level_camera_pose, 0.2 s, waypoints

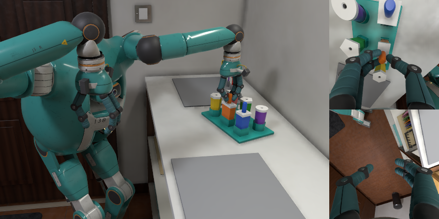R -164 366 662, 0 100 -1, 95 0 -30, 48, tips 0 -33 145, 12 32 147, -12 33 146. L 247 458 1052, 4 100 0, -86 3 -51, 8, tips 0 13 145, 12 -14 146, -12 -12 146. Base. Camera 1434, 0 44 90, 100 -1 0
R459592415500600499595500470048t500500500i500500500m500500500 L562614513504600500414503449008t500500500i500500500m500500500 B500500500

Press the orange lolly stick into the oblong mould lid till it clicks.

R459591415 L562614513503600500414503449020t500507500i500492500m500491500
